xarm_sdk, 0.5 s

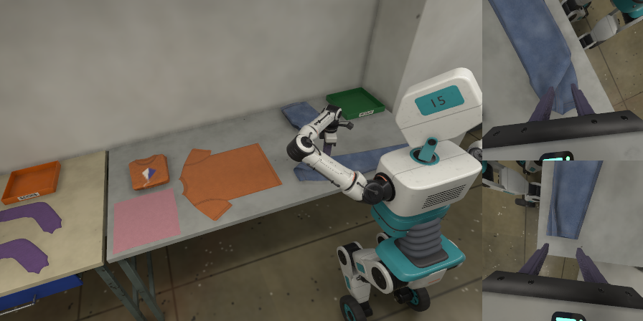R 380 -378 922, 0 0 -100, 100 1 0, 71. L 398 212 921, 0 0 -100, -93 38 0, 43. Base. Camera -563 867 1936, 72 -17 -67, -29 -95 -8
right.set_servo_cartesian([380.3, -377.9, 921.8, 179.7, -0.2, 90.5])
right.set_gripper_position(470)
left.set_servo_cartesian([397.7, 211.7, 921.0, 179.8, 0.2, -112.3])
left.set_gripper_position(289)
base.move(0.0, 0.0, 0.0)

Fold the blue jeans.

right.set_servo_cartesian([380.5, -377.9, 922.4, 179.6, -0.2, 90.5])
left.set_servo_cartesian([434.6, 257.8, 887.0, 180.1, 0.2, -117.1])
left.set_gripper_position(241)
base.move(0.1, 0.0, 0.0)
